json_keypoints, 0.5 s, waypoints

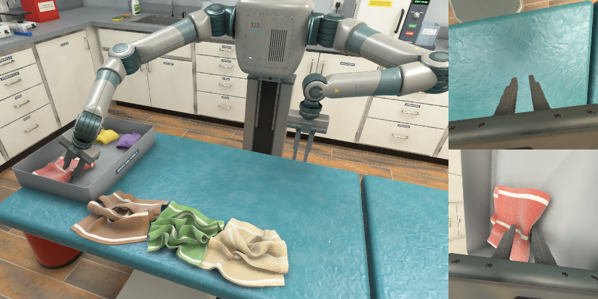R 710 -585 38, 0 -53 -85, 1 85 -53, 36. L 467 215 133, 0 0 -100, 0 100 0, 26. Base. Camera 1355 207 724, -79 -24 -56, -31 95 3
{"right": {"points": [710.0, -521.4, 139.7, 709.8, -608.9, 53.0, 710.2, -561.8, 23.4]}, "left": {"points": [467.0, 214.7, 252.9, 466.8, 238.0, 132.9, 466.6, 191.6, 132.9]}, "base": [0.0, 0.0, 0.000]}

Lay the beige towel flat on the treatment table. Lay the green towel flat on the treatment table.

{"right": {"points": [680.1, -533.7, 280.1, 701.3, -581.7, 168.6, 692.1, -527.9, 157.6]}, "base": [0.0, -0.2, 0.000]}
